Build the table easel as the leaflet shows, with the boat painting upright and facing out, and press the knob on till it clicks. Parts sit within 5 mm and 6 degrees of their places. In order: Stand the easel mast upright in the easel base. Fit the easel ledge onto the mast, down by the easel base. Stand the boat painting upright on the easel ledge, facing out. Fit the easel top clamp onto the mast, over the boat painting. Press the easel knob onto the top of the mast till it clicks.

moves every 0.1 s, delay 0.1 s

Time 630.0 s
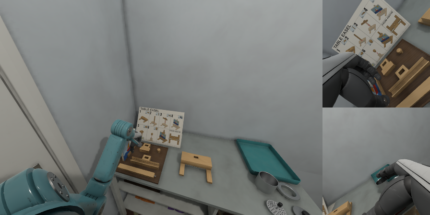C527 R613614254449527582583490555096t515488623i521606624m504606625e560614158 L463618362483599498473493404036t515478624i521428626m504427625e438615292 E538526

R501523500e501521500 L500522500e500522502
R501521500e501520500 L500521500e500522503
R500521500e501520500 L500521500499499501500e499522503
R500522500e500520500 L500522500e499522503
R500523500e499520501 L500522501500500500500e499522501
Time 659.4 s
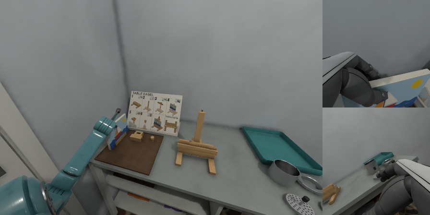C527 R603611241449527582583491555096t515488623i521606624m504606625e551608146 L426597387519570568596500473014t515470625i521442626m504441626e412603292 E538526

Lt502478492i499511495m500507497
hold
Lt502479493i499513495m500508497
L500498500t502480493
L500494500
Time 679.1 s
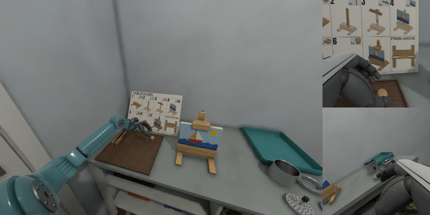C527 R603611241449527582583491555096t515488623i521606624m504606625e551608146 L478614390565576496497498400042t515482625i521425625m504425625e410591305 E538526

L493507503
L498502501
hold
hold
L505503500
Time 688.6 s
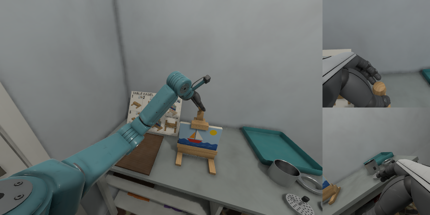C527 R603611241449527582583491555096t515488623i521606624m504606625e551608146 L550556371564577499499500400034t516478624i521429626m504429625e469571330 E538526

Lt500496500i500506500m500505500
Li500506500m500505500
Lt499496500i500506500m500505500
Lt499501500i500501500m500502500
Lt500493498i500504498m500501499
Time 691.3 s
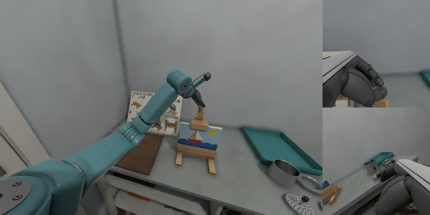C527 R603611241449527582583491555096t515488623i521606624m504606625e551608146 L550553371565576500499500400015t518466623i521440625m504434625e470570330 E538526

Lt496517501
hold
Lt499503500i500498500
Lt500499500
L500501500
L500502500
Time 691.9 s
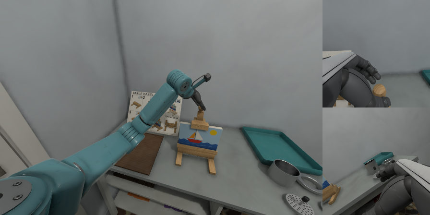C527 R603611241449527582583491555096t515488623i521606624m504606625e551608146 L550554371564577500499500400040t515481624i521426625m504426625e470570330 E538526

L500504500
L500506500
L499507500t500495500i500504500m500505500
L499506500
Li500504500m500505500
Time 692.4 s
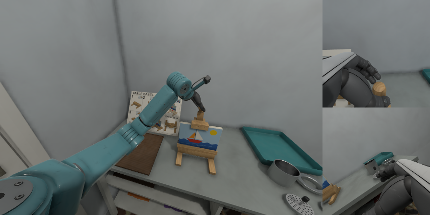C527 R603611241449527582583491555096t515488623i521606624m504606625e551608146 L550557371564577500499500400035t515478624i521428625m504428625e469572330 E538526

L500501500t500496500i500504500m500505500
Li500504500m500505500
Lt500496500i500504500m500505500
Lt500501500i500505500m500505500
Li500499500m500505500
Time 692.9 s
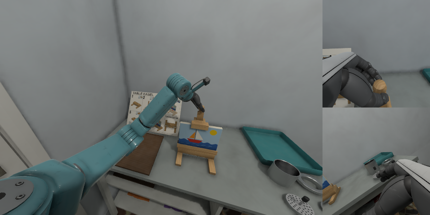C527 R603611241449527582583491555096t515488623i521606624m504606625e551608146 L550557371564577500499500400024t515474624i521433625m504436625e469572330 E538526

Li500499500m500505500
Lt500498500i500501500m500501500
Lt501492499i500506499m500501499
Lt501490498i500507498m500502498
L501499500t501490498i500506498
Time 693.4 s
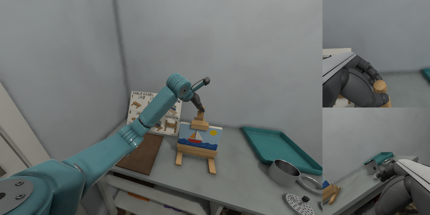C527 R603611241449527582583491555096t515488623i521606624m504606625e551608146 L550558371564577500499500400022t515474624i521435625m504439625e469572330 E538526

L502498499t501489497i500507498m500503498
L503497499t501488497i500508498m500504498
L503497498
L503497498i499509498
hold
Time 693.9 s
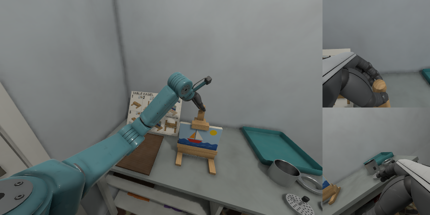C527 R603611241449527582583491555096t515488623i521606624m504606625e551608146 L551556370564577500499500400020t515473624i522436625m504439625e470571330 E538526

L501499500t501487497m500504499
Lt501485496i499510497m500505499
Lt501484495i499511496
Lt502483495i500512496m501506498
Li500512496
L500500499
L500502499
L500504499
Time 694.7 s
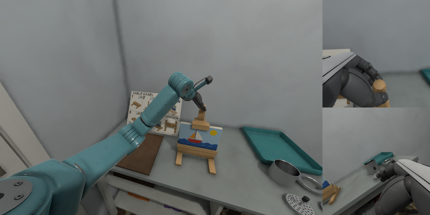C527 R603611241449527582583491555096t515488623i521606624m504606625e551608146 L552556370564577500499500400019t515472624i521437625m504440625e470571330 E538526

L500506499
L500506499
hold
hold
L500501500t500488497i499507498m500504499
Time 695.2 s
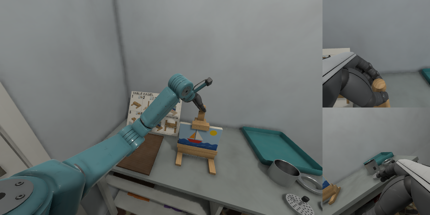C527 R603611241449527582583491555096t515488623i521606624m504606625e551608146 L552558370564577500499500400018t516472624i521438625m504440625e470572329 E538526

L500497499t500496499i500502499m500501499
Lt501500500i500499500m500499500
Lt501501500i500499500m500499500
L500499500t500502500i500498500m500498500
Lt500502500i500498500m500498500
Lt500505500i500494500m500492500
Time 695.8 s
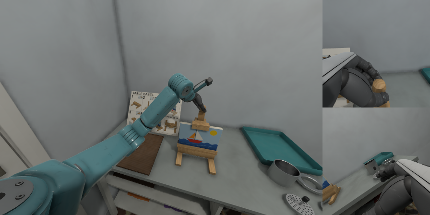C527 R603611241449527582583491555096t515488623i521606624m504606625e551608146 L552557369564577500499500400023t516474624i521435625m504438625e470572329 E538526

L500501500t500511500i500489500m500485500
L499505500t499515500i500484500m500483500
L498510500t499515500i500484500m500483500
L496515500t499509500
L495520500t500504500
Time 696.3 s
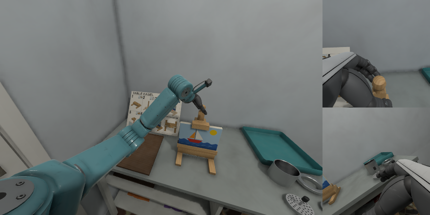C527 R603611241449527582583491555096t515488623i521606624m504606625e551608146 L551560369564577500499500400059t515491624i522416625m504417625e468575329 E538526

L494522500
L494520500
L496516501
L499511500
L500508500
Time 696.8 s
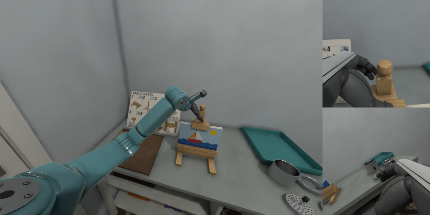C527 R603611241449527582583491555096t515488623i521606624m504606625e551608146 L549570369564577500499500400065t515493624i522414625m504414625e464581327 E538526

L500507500
L500506500
L500506500
L501506501t497499500
hold
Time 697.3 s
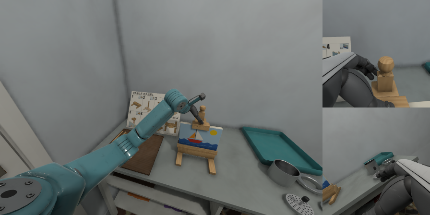C527 R603611241449527582583491555096t515488623i521606624m504606625e551608146 L548571369565576499499500400065t518494624i522414625m504414625e463582327 E538526

Lt496498500
Lt495498500
Lt495497500
L501505500t494497500
L501505499
L501503499t493497500
L501500499
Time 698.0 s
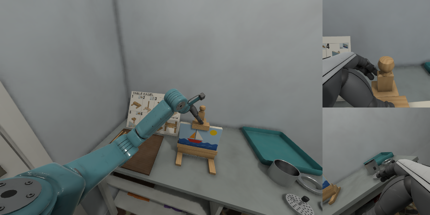C527 R603611241449527582583491555096t515488623i521606624m504606625e551608146 L548571369565576499499500400065t517494624i522414625m504414625e463582327 E538526

L499495499
L495489500t494497500
L489482501t497499500
L483477500t503501500
L477476497t504502500e486489508
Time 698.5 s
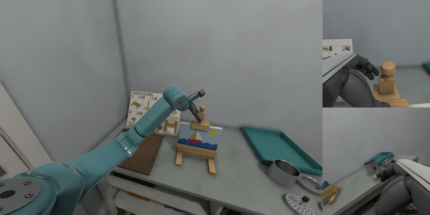C527 R603611241449527582583491555096t515488623i521606624m504606625e551608146 L545566369564577500499500400062t510491624i522414625m504413625e462579328 E538526

L470479493t504502500
L463484486
L457489479
L458493477
L466495481e472501498
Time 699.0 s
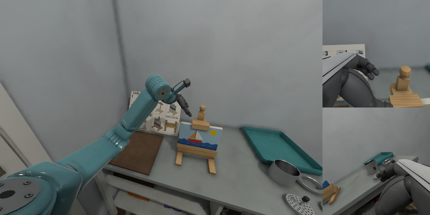C527 R603611241449527582583491555096t515488623i521606624m504606625e551608146 L527557362564576500499501400064t515493624i522414625m504413625e449578329 E538526

L479497488e478497500
L491499494
hold
hold
hold
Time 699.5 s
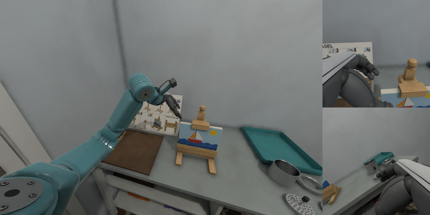C527 R603611241449527582583491555096t515488623i521606624m504606625e551608146 L520556358564577500499500400064t515493624i522414625m504413625e444577329 E538526

hold
hold
hold
hold
hold
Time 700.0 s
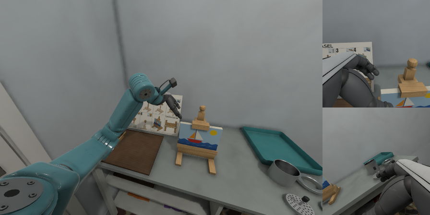C527 R603611241449527582583491555096t515488623i521606624m504606625e551608146 L520556358564577500499500400064t515493624i522414625m504413625e444577329 E538526

hold
hold
hold
hold
hold
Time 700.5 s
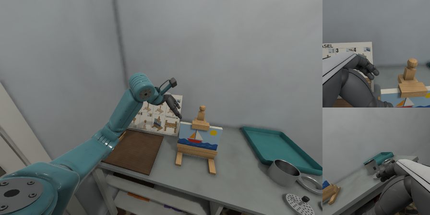C527 R603611241449527582583491555096t515488623i521606624m504606625e551608146 L520556358564577500499500400064t515493624i522414625m504413625e444577329 E538526

done
